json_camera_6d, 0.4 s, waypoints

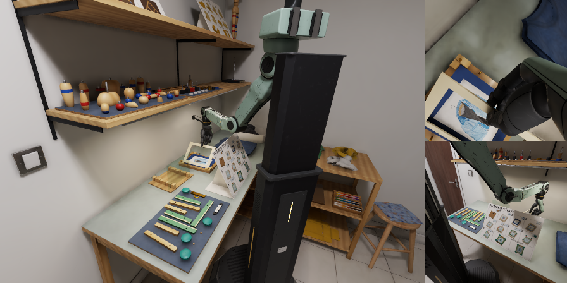R -77 26 1514, -24 96 -15, 33 23 92, 0, tips 19 46 148, 30 63 150, 8 63 150, -14 52 68. Base. Camera 741, 3 -93 -38
{"arm": {"position": [-0.077, 0.026, 1.514], "rotation": [-0.914, -0.171, 0.367, 0.326, 0.227, 0.918], "gripper": 0.000, "thumb": [0.019, 0.046, 0.148], "index": [0.030, 0.063, 0.150], "middle": [0.008, 0.063, 0.150], "ring": [-0.014, 0.052, 0.068]}, "base": [0.000, 0.000, 0.000]}

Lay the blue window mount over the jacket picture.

{"arm": {"position": [-0.070, 0.049, 1.544], "rotation": [-0.913, -0.174, 0.368, 0.327, 0.224, 0.918], "gripper": 0.000, "thumb": [0.021, 0.060, 0.143], "index": [0.029, 0.056, 0.147], "middle": [0.007, 0.056, 0.146], "ring": [-0.013, 0.051, 0.068]}, "base": [0.000, 0.000, 0.000]}
